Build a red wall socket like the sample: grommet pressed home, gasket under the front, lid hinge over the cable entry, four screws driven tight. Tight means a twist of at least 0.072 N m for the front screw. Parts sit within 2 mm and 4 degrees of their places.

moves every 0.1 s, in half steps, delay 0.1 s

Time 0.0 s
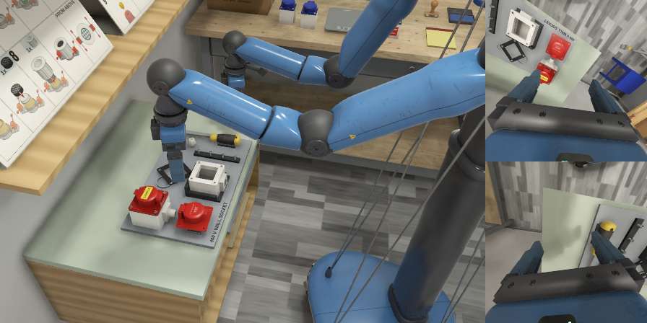C545 R493740556500600500510500400094e569690530 L462691437500600500510500400094e537657424

hold
B500497505
B501488517
B502477534
B503467548
B504460558
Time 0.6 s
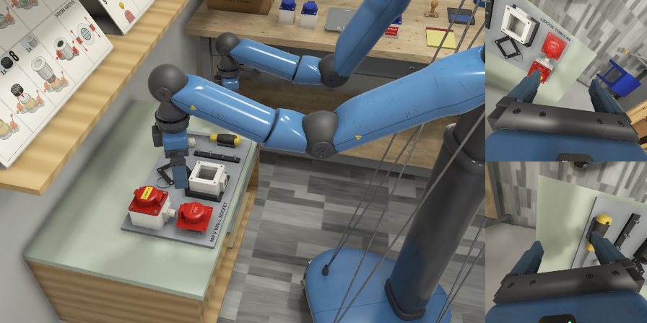C545 R486740552500600500517500401094e564690532 L464691430500600500517500401094e539657424

B505456564
B505456565
R499500498 L499500498 B504459562
B504465554
B503473541
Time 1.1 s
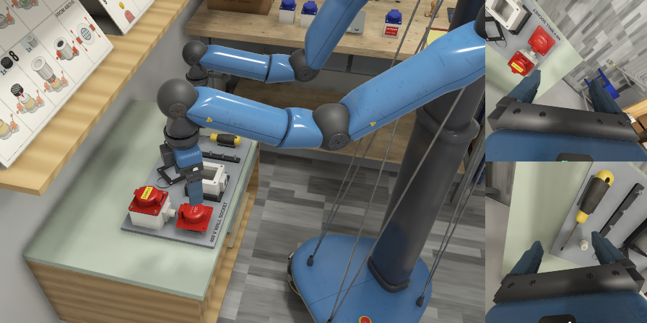C545 R463740540500600500540500408094e545690538 L470691418500600500540500408094e545657428

B502484525
hold
hold
hold
hold
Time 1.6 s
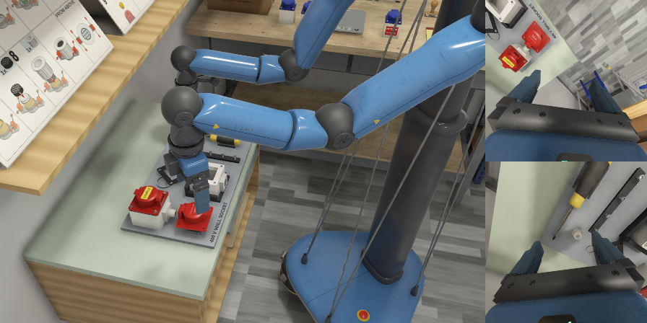C545 R458740535500600500546500411094e537690539 L472691413500600500546500411094e547657429

hold
hold
hold
hold
hold
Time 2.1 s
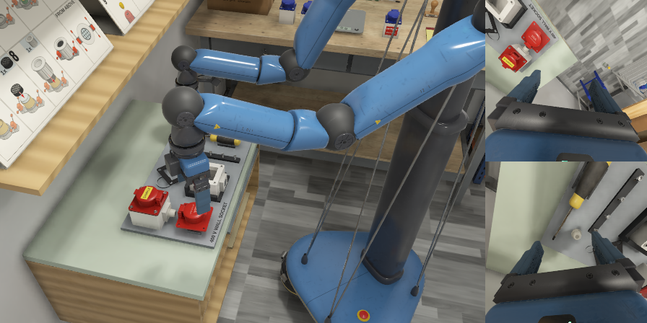C545 R458740535500600500546500411094e537690539 L472691413500600500546500411094e547657429

hold
R501500494500484500460 L528532487500500503500
R500504490500468500460 L552568476498500507500
R499504488500464500460 L564582473500500503500
R500504490500464500500 L564578473502500496500
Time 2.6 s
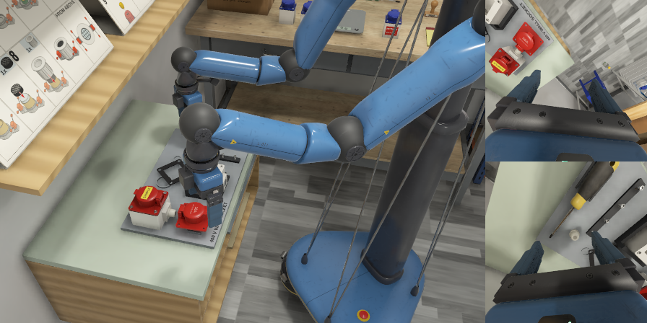C545 R458741534500600500559500419094e537690538 L480700410497600499546500411094e553665428

R500504490500464500500 L563578474501500494500
R499504488500464500460 L561580475
R499504488500464500471 L561578472
R500504490500464500500 L561578472
R500504490500464500500 L563578474
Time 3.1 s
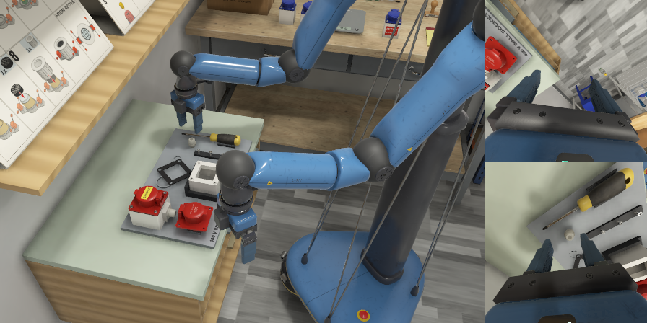C545 R457742531500600500583500445054e537690537 L497722402500600500546500411094e570679427

R499504488500464500500 L558572477
R499504488500466500500 L534542485
R498504491500470500500 L511512494
R499502496500480500500
R499500498498492501500
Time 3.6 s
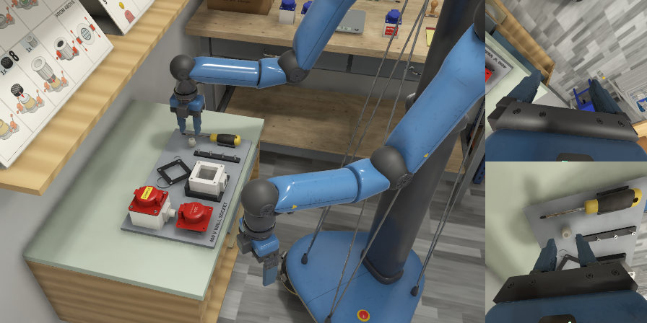C545 R457743528500600500596500474040e536689536 L507735398500600500546500411094e581686428

R500500500
R501500502500500500500
hold
hold
hold
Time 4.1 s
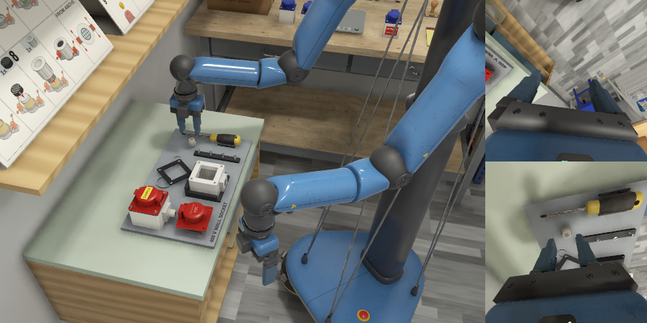C545 R457743528500600500597500476040e536690536 L507735398500600500546500411094e580686428

R502530499
R503560500
R503554500
R501532502
R500516500
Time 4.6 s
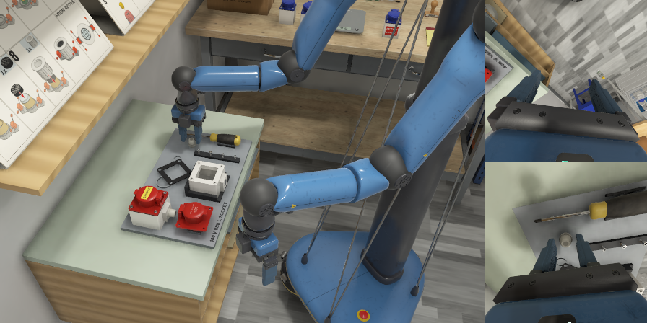C545 R457753528500600500597500475040e537690536 L507735398500600500546500411094e580686428

R501506502
R500500500
hold
R500500500500500500461
hold
hold
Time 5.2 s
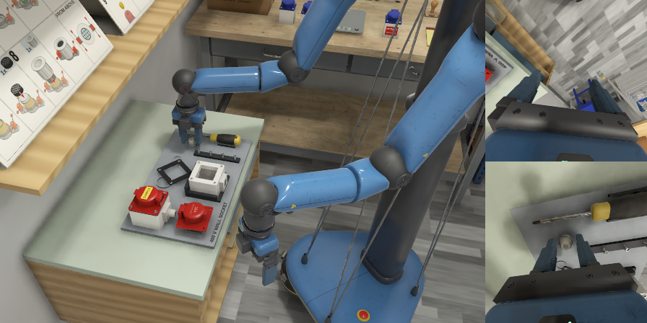C545 R457755528500600500597500475040e537690536 L507735398500600500546500411094e580686428

hold
hold
hold
R503496500503498500500
R506480505512490506500
R512466509519482513500
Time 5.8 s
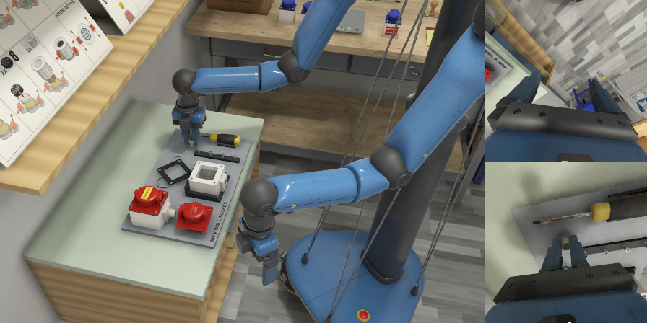C545 R458755528500600501597500476020e537690536 L507735398500600500546500411094e580686428

R521466505523480515500
R532474499526480515500
R544486492526480515500
R553494488526480515500
R557498486526480515500
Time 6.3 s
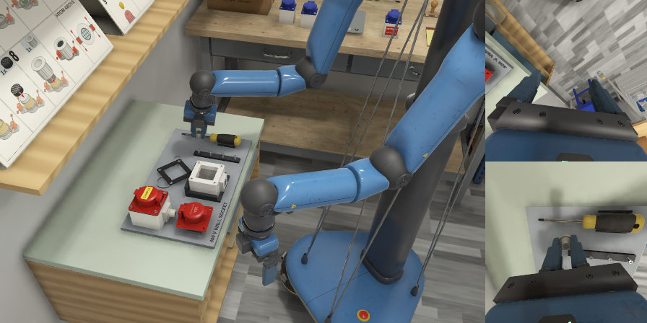C545 R465748528484596521598517496020e551694535 L507735398500600500546500411094e580686428

R555498484525480514500
R557496486525480514500
R555496484523478515500
R557498483523478515500
R557496483525480514500
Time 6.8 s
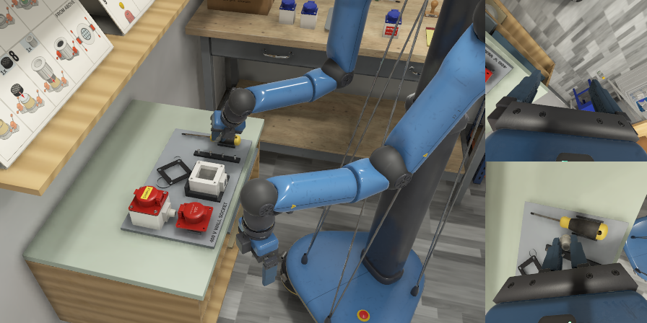C545 R480746524464585539593529522020e571696540 L507735398500600500546500411094e580686428

R557496483525480514500
R554496482525480514500
R553496481525480514500
R551498478525480514500
R539500472523480515500
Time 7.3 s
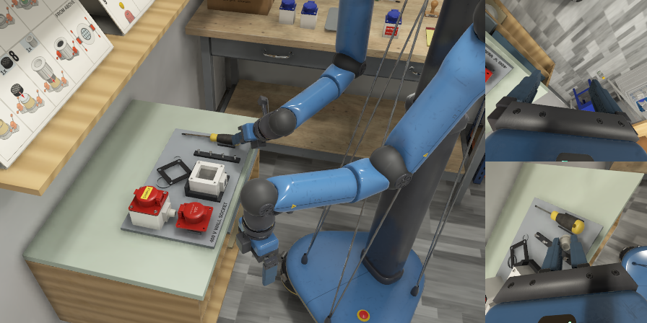C545 R496745519445568549582533547020e580695551 L507735398500600500546500411094e580686428

R527502465523480515500
R515506457525480514500
R504508448525480514500
R493510443525480514500
R488510439525478514500
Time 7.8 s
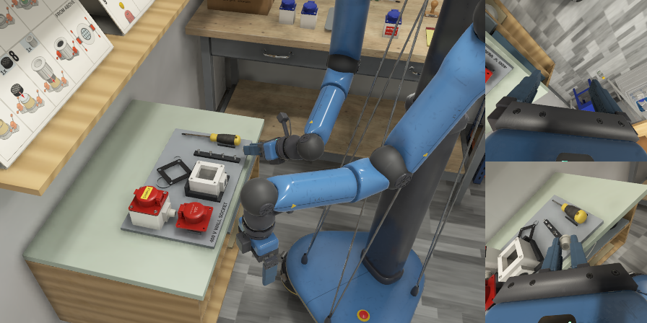C545 R503746508426546550565530570020e575696550 L507735398500600500546500411094e580686428

R487512438525478514500
R487512438525480514500
R487512438525480514500
R488512437523478515500
R488512437523478515500
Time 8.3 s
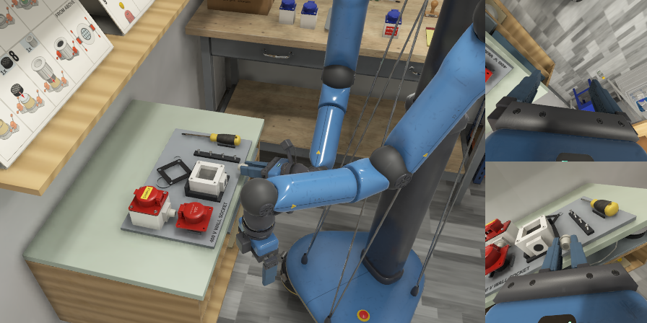C545 R499749491412522542546518587020e569696533 L507735398500600500546500411094e580686428

R488510439524480512500
R485508459524480512500
R485504479521482512500
R490500493513488508500
R494498499505494504500
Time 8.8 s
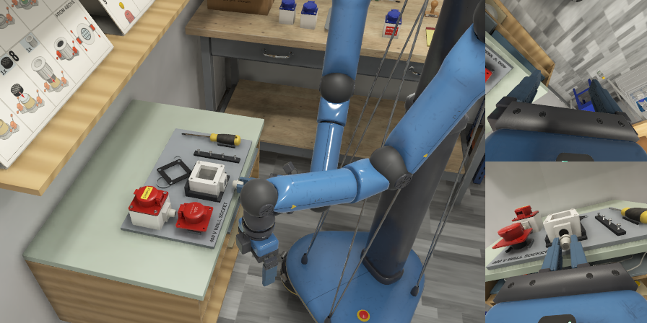C545 R495752477404502527527502596020e565693516 L507735398500600500546500411094e580686428

hold
hold
hold
hold
hold
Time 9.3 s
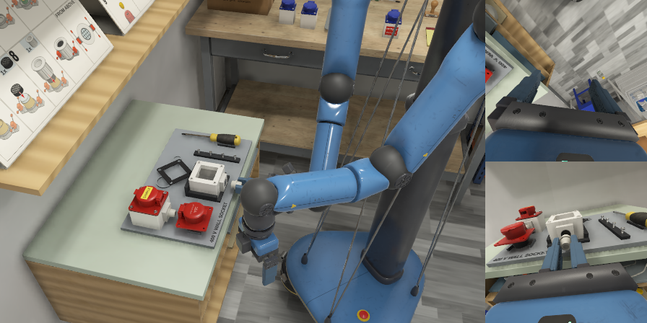C545 R494752477403500524524500597020e565693516 L507735398500600500546500411094e580686428

R500500500
hold
hold
R487498502
R476498505502502499500
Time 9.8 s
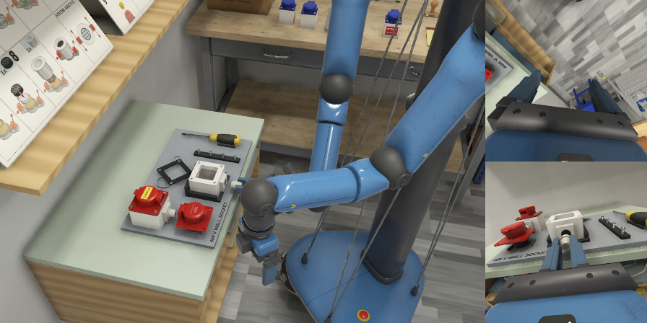C545 R494752477403500524524500597020e565693515 L507735398500600500546500411094e580686428

R476500505
R481500504
R484500505
R485500506
R478500507
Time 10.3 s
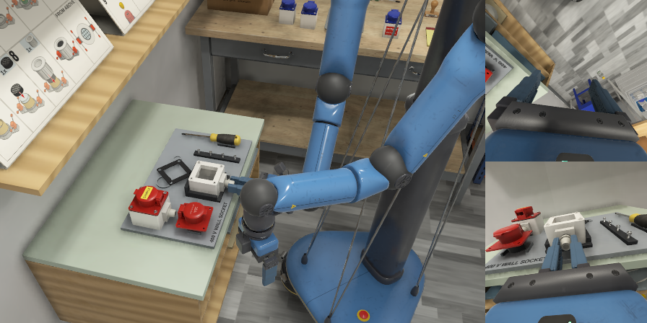C545 R489751478403500525525499597020e563692515 L507735398500600500546500411094e580686428

R475500506
R482502503
hold
hold
hold
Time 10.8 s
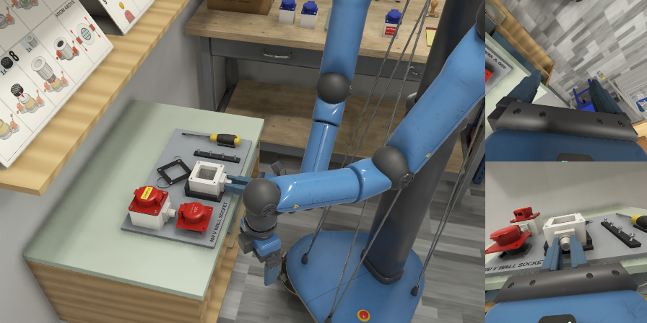C545 R487751479403500525525499597020e562692515 L508734398500600500546500411094e581686428

R493500500
R500500500
R504500499
R506500498
R506500498
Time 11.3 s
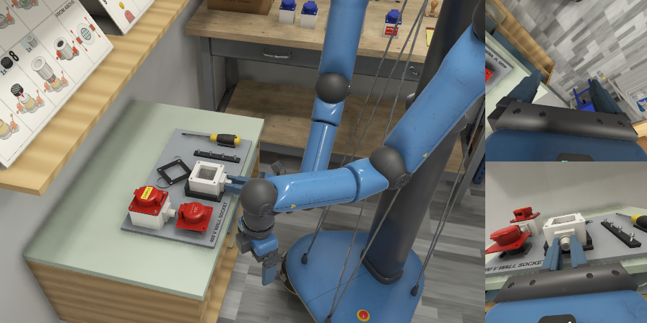C545 R487751479403500525525499597020e562693516 L507735398500600500546500411094e580686428

hold
hold
hold
R500500500
R498500501500500500514
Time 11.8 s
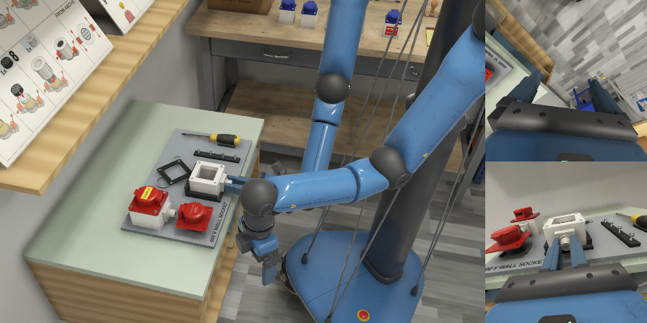C545 R487751479403500525525499597020e562693515 L507735398500600500546500411094e580686428

R498500501
hold
hold
hold
hold
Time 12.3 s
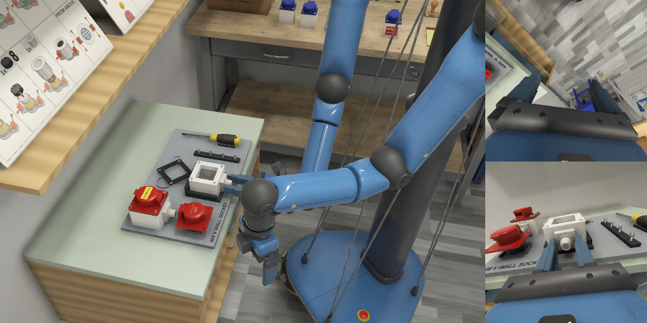C545 R487751479403500525525499597034e562693515 L507735398500600500546500411094e581686428

R504498499497500500532
R522494496490504490500
R540488493483510477500
R529480496481510471500
R510476500481510471500
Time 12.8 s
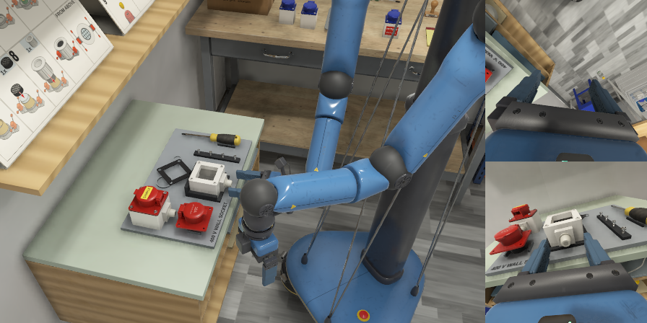C545 R492750478405514529530505595066e565694522 L507735398500600500546500411094e580686428

R501474502480512473500
R497474502480512473500
R494472502481510474500
R492470503481510474500
R489474506480510473500
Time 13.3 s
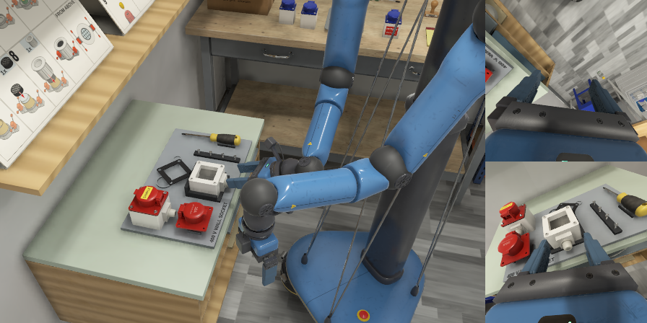C545 R492742478416544533542513590066e568696531 L507735398500600500546500411094e580686428

R484480509480512473528
R478486511480512473500
R474490512480510473500
R468494514483510473500
R460498517483510473500
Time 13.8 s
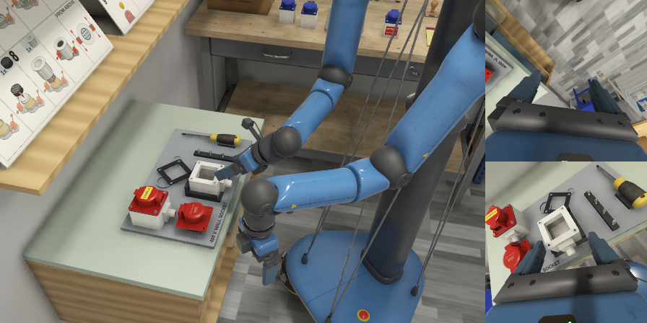C545 R486738481435570529555516582092e567696533 L507735398500600500546500411094e580686428

R453502520480512473500
R448500524480512473500
R445500526480510473500
R442502526480510473500
R439504525481510474500
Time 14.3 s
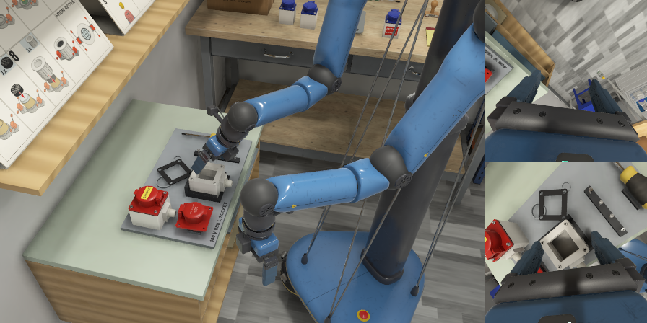C545 R472738487460590519567515573094e558695528 L507735398500600500546500411094e580686428

R437508526483510473500
R437514526481512471500
R438518523480512473500
R436522525481510474500
R439524522483508477500
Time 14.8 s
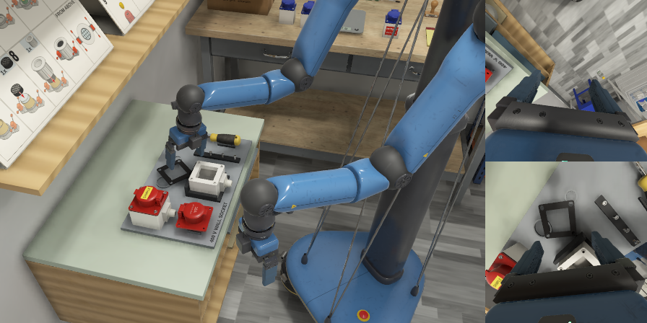C545 R454742494487599504577508563094e538689524 L507735398500600500546500411094e580686428

R461516514489506486500
R483506507
R497500502497500500500
hold
hold
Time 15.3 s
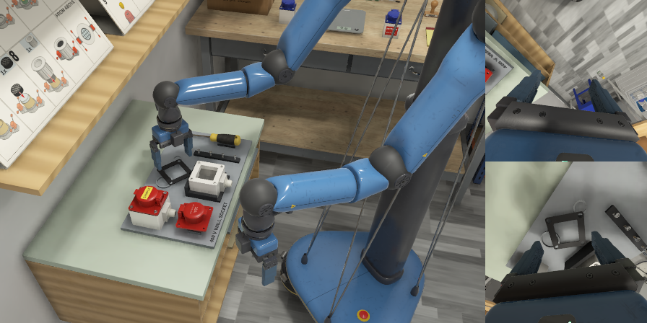C545 R447746497496600497580505560094e525682525 L507735398500600500546500411094e580686428

hold
hold
hold
hold
hold
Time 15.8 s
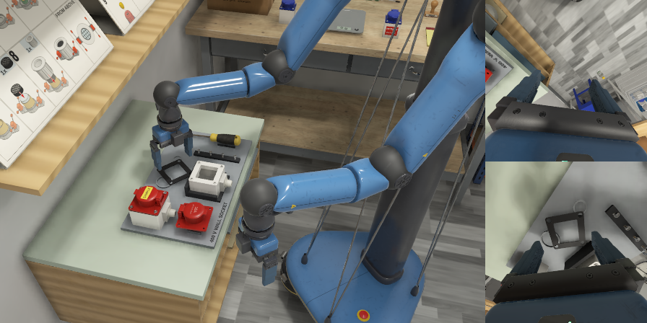C545 R447746497496600497580505560094e525682525 L507735398500600500546500411094e580686428

hold
hold
R500534500500500500495
R500564500499502498500
R500558500
R500536500
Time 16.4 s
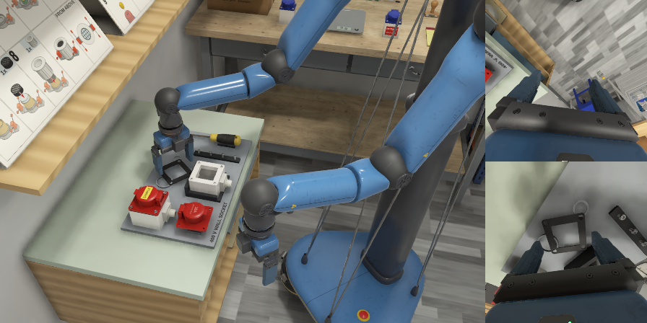C545 R447753497497600497580505559092e524682524 L507735398500600500546500411094e580686428

R500518500
R500506500
hold
hold
R500500500502500499490
